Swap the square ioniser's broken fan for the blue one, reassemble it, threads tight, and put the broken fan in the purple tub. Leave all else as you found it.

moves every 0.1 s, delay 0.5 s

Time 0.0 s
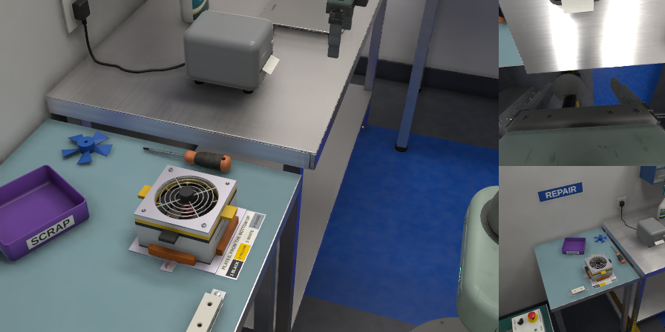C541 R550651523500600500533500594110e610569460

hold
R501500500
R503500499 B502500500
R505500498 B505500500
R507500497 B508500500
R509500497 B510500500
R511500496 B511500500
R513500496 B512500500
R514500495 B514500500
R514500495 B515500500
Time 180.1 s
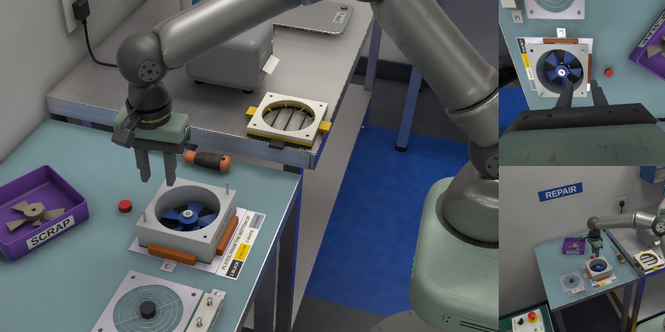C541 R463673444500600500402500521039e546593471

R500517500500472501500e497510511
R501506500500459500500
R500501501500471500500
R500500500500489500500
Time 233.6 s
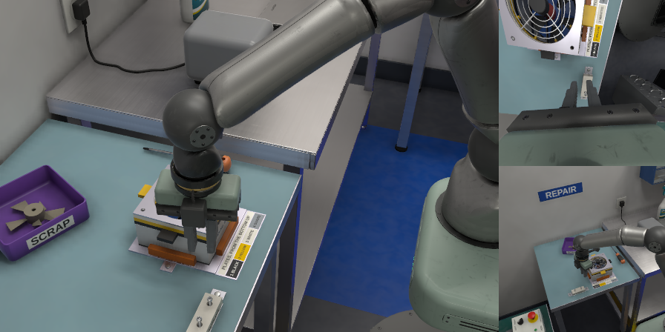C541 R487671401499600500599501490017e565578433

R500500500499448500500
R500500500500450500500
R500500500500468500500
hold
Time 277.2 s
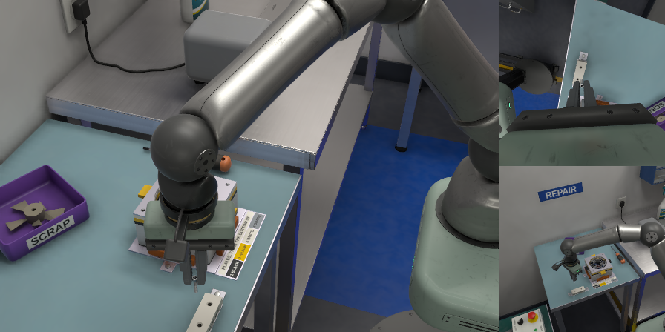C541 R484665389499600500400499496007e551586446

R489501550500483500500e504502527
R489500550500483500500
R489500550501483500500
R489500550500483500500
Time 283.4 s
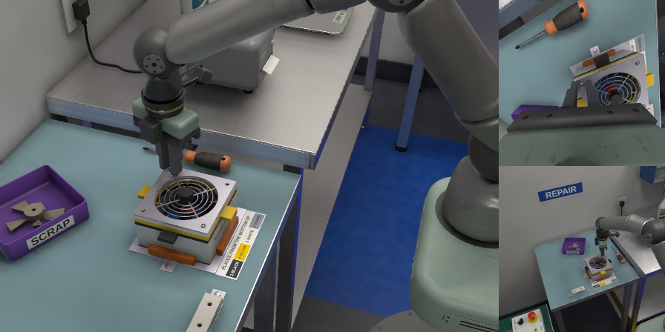C541 R469676455500600500590500456016e553584449

R500500500500445500500
R500500501500445500500
R500500499500446500500
R500500500500446499500
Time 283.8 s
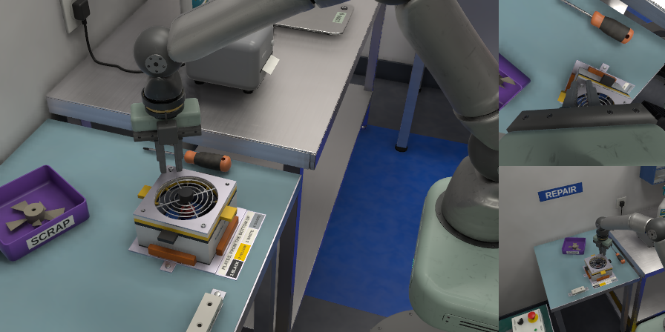C541 R469676455500600500597500526016e554584453

R500500501500446500500
R500500500500446500500
R500500500500446500500
R500501500500446500500
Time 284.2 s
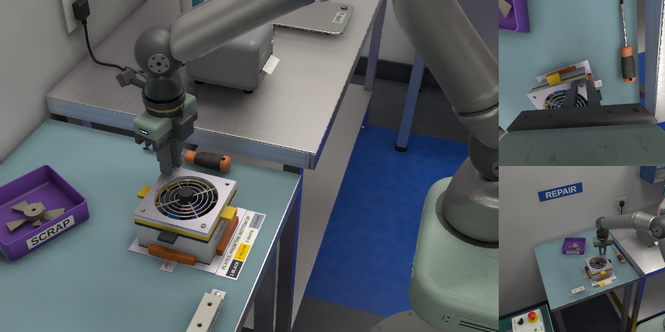C541 R469676455499600500545500589016e554584459

R500500500500446500500
R500500500500446500500
R500500500500445500500e499506517
R500500500500445500500
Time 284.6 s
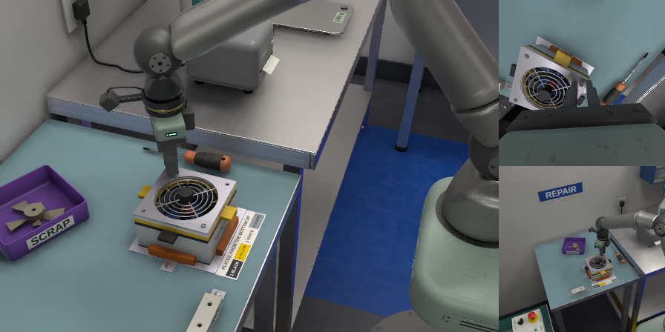C541 R469676455500600500465500594016e554585465

R500500500500446500500
R500500500500446500500
R500500500500446500500
R500500500500450500500
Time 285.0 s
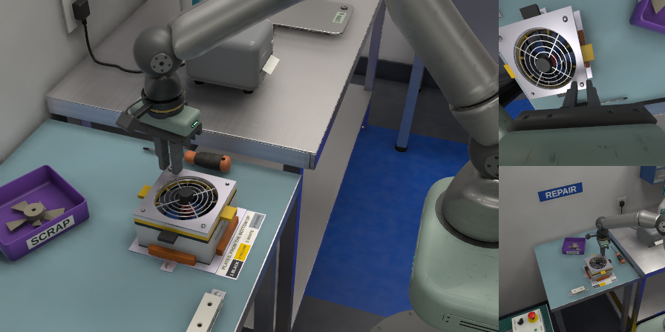C541 R469676455500600500407500537016e553587471

R500500500500468500500
R500500500500491500484
R500501500500520500500
R500500500500544500500
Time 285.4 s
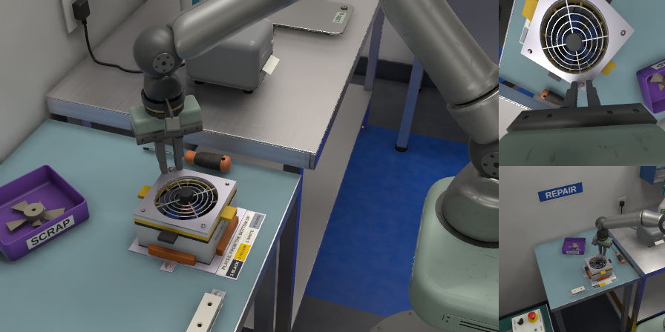C541 R469676455500600500410500456016e552590478

R500500500500553500500e502493487
R500500500500554500500
R500500500500555500500
R500500499500555500500
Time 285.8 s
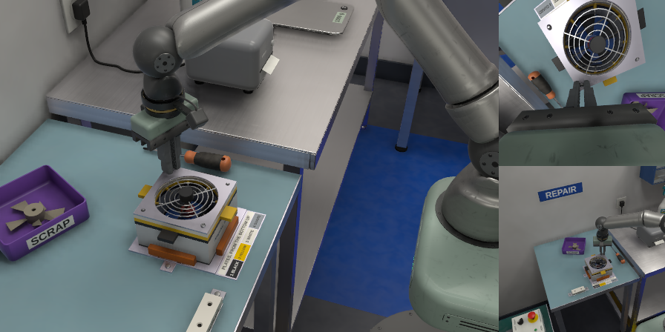C541 R469676455500600500429500429007e552592481

R500500500500555500500
R500500500500554500500
R500500500500554500500
R500500500500554500500
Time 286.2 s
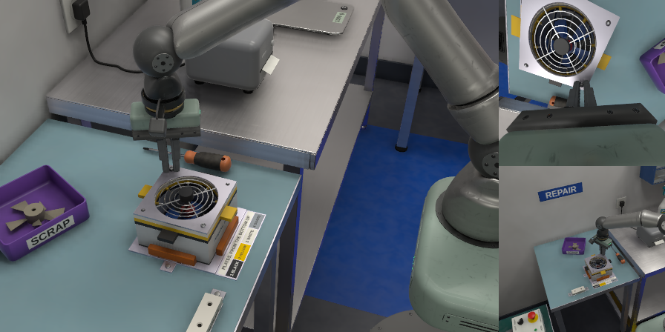C541 R469676455500600500401500512007e553588474

R500500500500554500500
R500500500500555500500
R500500500500555500500e500499489
R500500500500554500500
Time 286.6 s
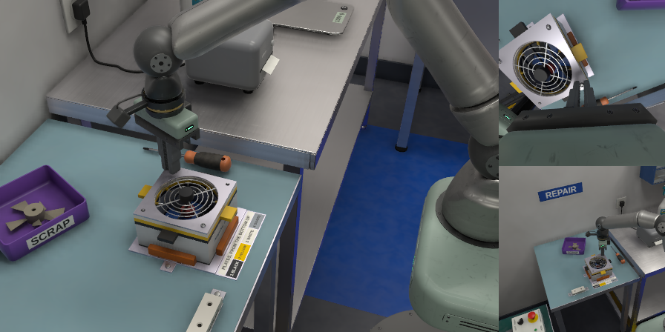C541 R469676455500600500434500575007e553587469

R500500500500554500500
R500500500500554500500
R500500500500554500500
R500500500500555500500
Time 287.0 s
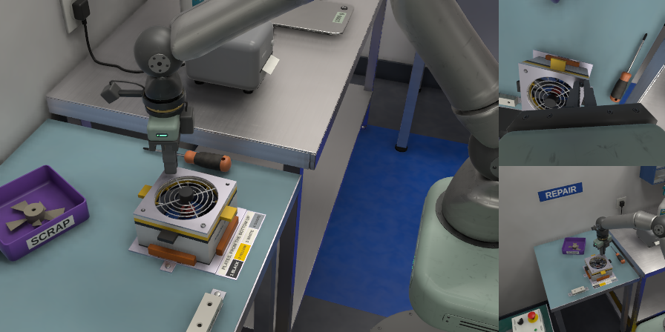C541 R469676455500600500512500599007e554585462

R500500500500555500500
R500500500500554500500
R500500500500554500500
R500500500500555500500
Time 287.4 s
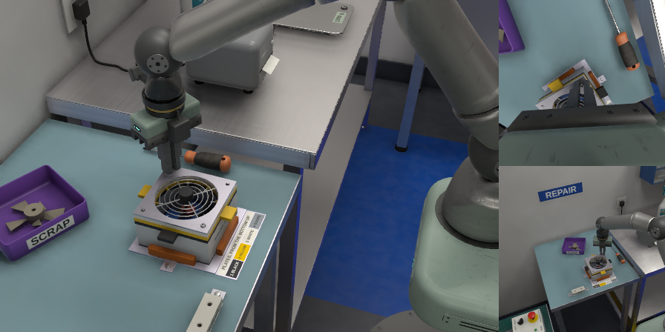C541 R469676455500600500581500559007e554584457

R500500500500555500500
R500500500500550500500
R500500500500531500500
hold
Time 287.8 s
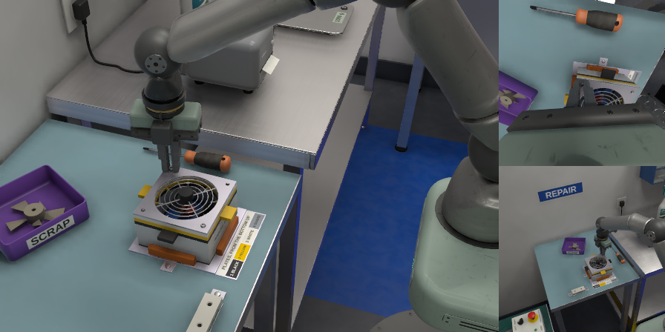C541 R469676455500600500598500479007e554584451

hold
hold
R500500500500477500510e500499509
R500500500500454499509
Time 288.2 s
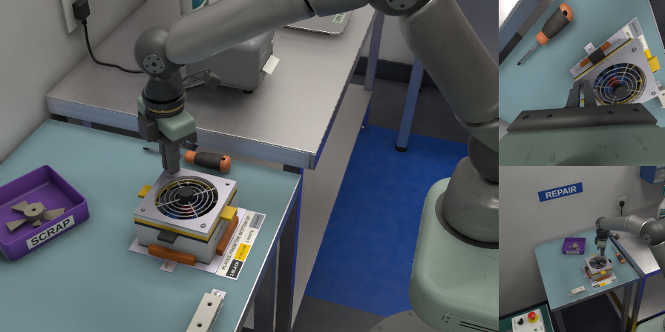C541 R469676455500600500554500416007e553584445

R500500500500446500500
R500500499500446500500
R500500501500446500500
R500501501500446500500
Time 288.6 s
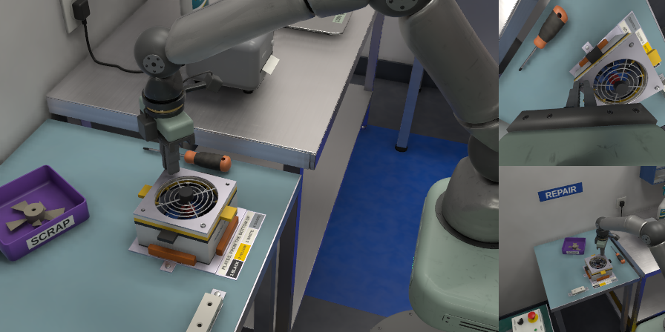C541 R469676455500600500564500423016e553584447

R500500500500446500500
R500499500500445500500
R500500500500445500500
R500501500500446500500
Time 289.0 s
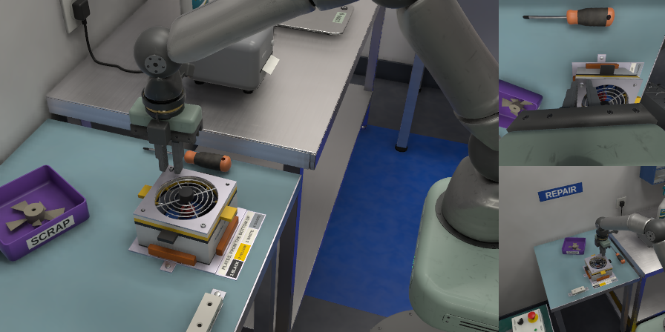C541 R469676455500600500599500485016e554584451

R500500500500446500500
R500500500500446500500
R500500500500446500500e499503516
R500500500500446500500
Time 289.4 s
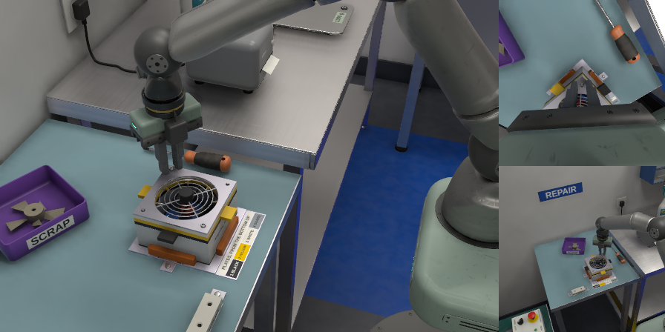C541 R469676455500600500578500563016e554584456

R500500500500446500500
R500500499501445500500
R500500500501445500500
R500500500500446500500
